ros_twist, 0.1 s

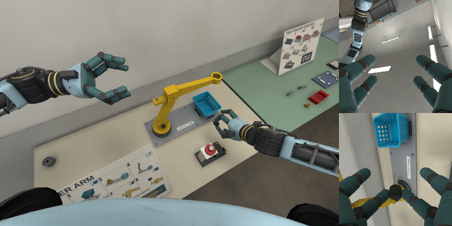R 435 -203 222, 65 33 -69, -64 -26 -72, 72, tips 18 -44 131, 19 44 131, -19 16 130, -19 -16 130. L 393 140 503, 18 -98 0, 91 17 38, 58, tips 19 37 130, 19 -37 131, -19 -37 131, -19 37 131. Base. Head 3 57. Camera 123 4 765, 54 3 -84, 5 -100 0

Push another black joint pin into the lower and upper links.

right_twist: {linear: {x: 0.019, y: 0.172, z: 0.071}, angular: {x: -0.18, y: -1.08, z: 0.57}}
right_gripper: {position: 0.071}
right_thumb: {thumb_x: 0.000, thumb_y: 0.000, thumb_z: 0.000}
right_index: {index_x: 0.000, index_y: 0.000, index_z: 0.000}
right_middle: {middle_x: 0.000, middle_y: 0.000, middle_z: 0.000}
right_ring: {ring_x: 0.000, ring_y: 0.000, ring_z: 0.000}
left_twist: {linear: {x: 0.000, y: 0.000, z: 0.000}, angular: {x: 0.00, y: 0.00, z: 0.00}}
left_gripper: {position: 0.058}
left_thumb: {thumb_x: 0.000, thumb_y: 0.000, thumb_z: 0.000}
left_index: {index_x: 0.000, index_y: 0.000, index_z: 0.000}
left_middle: {middle_x: 0.000, middle_y: 0.000, middle_z: 0.000}
left_ring: {ring_x: 0.000, ring_y: 0.000, ring_z: 0.000}
cmd_vel: {linear: {x: 0.000, y: 0.000}, angular: {z: 0.00}}
head: {pan: 0.00, tilt: 0.00}
